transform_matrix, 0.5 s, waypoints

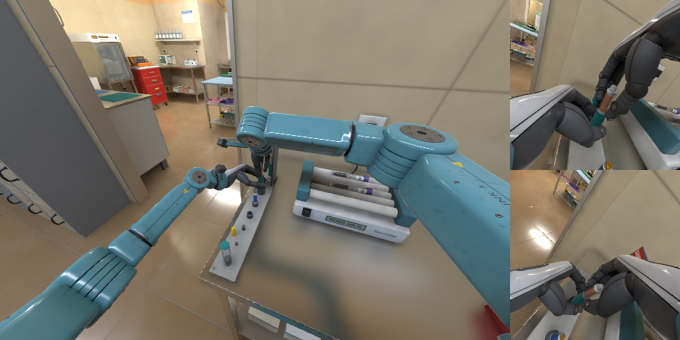R 618 -114 108, 0 0 -100, 87 -50 0, 24, tips 14 27 124, 24 67 125, 7 66 125. L 617 -118 59, -29 -86 -42, -95 32 0, 11, tips 16 -33 123, 21 -57 125, 5 -62 125. Base. Head -10 36. Camera 173 -16 449, 79 -14 -59, -17 -99 0
right matrix: 0.500 0.866 -0.001 0.618 0.866 -0.500 -0.002 -0.114 -0.003 0.000 -1.000 0.108; gripper: 0.024; thumb: 0.014 0.027 0.124; index: 0.024 0.067 0.125; middle: 0.007 0.066 0.125
left matrix: -0.133 -0.949 -0.286 0.617 -0.400 0.315 -0.861 -0.118 0.907 0.000 -0.422 0.059; gripper: 0.011; thumb: 0.016 -0.033 0.123; index: 0.021 -0.057 0.125; middle: 0.005 -0.062 0.125
base: 0.000 0.000 0.000
head: -0.173 0.637

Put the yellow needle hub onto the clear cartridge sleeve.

right matrix: 0.453 0.891 0.035 0.609 0.891 -0.453 0.002 -0.112 0.018 0.031 -0.999 0.157; thumb: 0.015 0.028 0.125; index: 0.024 0.066 0.126
left matrix: -0.129 -0.951 -0.280 0.619 -0.404 0.309 -0.861 -0.113 0.906 0.002 -0.424 0.058; gripper: 0.000; thumb: 0.016 -0.041 0.121; index: 0.020 -0.051 0.122; middle: 0.005 -0.055 0.122
